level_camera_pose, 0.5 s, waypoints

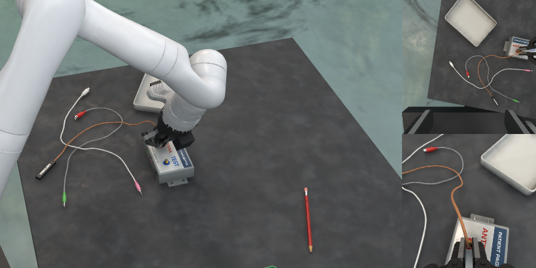R -47 994 1077, -27 87 41, 85 1 53, 8. L -229 723 1221, 0 100 0, 51 0 -86, 85. Camera 1903, 3 67 74, 100 -4 0
R488749519473587541585501553008 L443681555500600500551500414085

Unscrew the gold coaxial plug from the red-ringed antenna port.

R489748521455586522545500589006
